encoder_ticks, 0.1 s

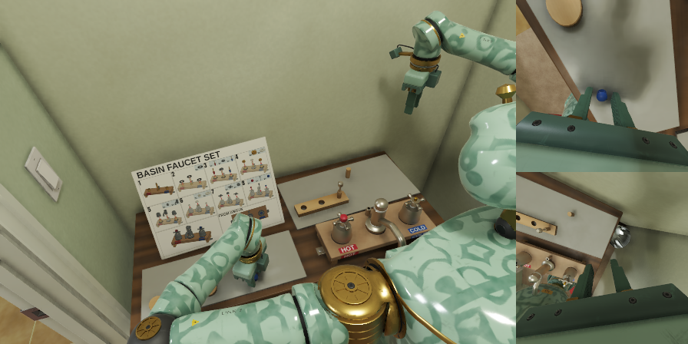R joints 123 26 -94 71 -119 130 -37, 565 -173 1140, 0 -1 -100, 59 -81 1, 32. L joints 89 90 -97 134 -130 92 72, 326 377 873, 0 0 -100, 82 -57 0, 34. Torso joints 281. Base. Camera -97 381 1675, 71 -9 -70, -23 -97 -10
3452,2344,979,2853,692,3524,1627,32,3066,3076,941,3570,569,3099,2871,34,281,0,0,2048

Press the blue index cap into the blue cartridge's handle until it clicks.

3452,2344,978,2853,692,3524,1627,32,3066,3076,941,3571,569,3099,2871,34,281,0,0,2048
